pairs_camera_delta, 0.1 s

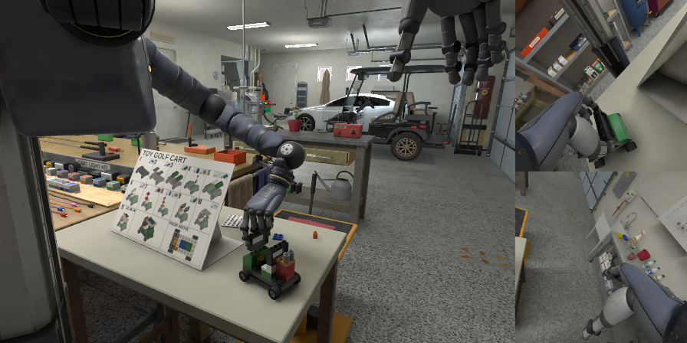R 218 -125 381, -1 97 25, 92 -9 39, 96, tips 15 -12 123, 21 106 124, 4 106 125, -13 107 122, -28 104 102. L 1 163 758, -1 97 25, 69 -17 71, 38, tips 15 -11 124, 14 -83 125, 7 -45 63, -10 -43 56, -22 -42 51. Base. Camera 458, 1 -97 -25

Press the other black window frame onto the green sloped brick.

R: position x=+0 y=+0 z=+0 | L: position x=+0 y=+4 z=+1 grip=-15 thumb thumb_x=+2 thumb_y=-30 thumb_z=-6 index index_x=+3 index_y=+30 index_z=-6 middle middle_x=+0 middle_y=+0 middle_z=+0 ring ring_x=+0 ring_y=+0 ring_z=+0 little little_x=+0 little_y=+0 little_z=+0 | base forward=+0 left=+0 turn_left=+0.0
